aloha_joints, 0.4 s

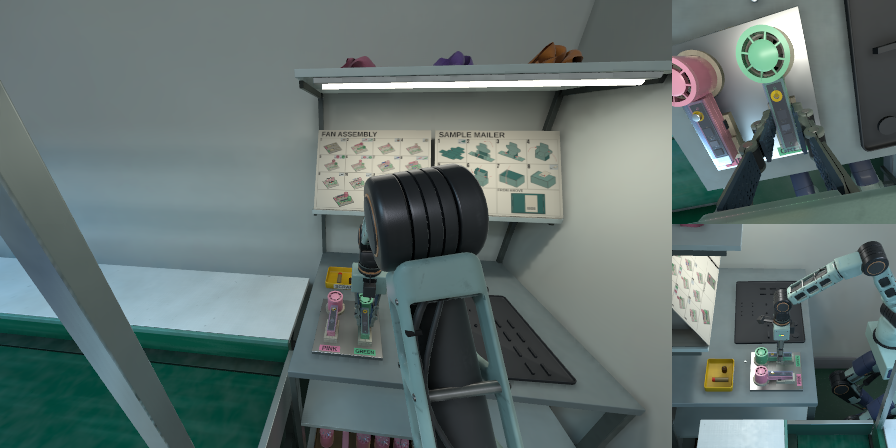R joints -20 25 -21 103 12 53 1, 511 28 60, 1 1 -100, -13 -99 -1, 25. Torso joints 234. Camera 13 133 604, 91 -3 -42, -3 -100 0
[-0.345, 0.445, -0.365, 1.795, 0.201, 0.928, 0.021, 0.18, 0.234]

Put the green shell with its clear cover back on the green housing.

[-0.344, 0.445, -0.366, 1.791, 0.200, 0.935, 0.022, 0.25, 0.234]
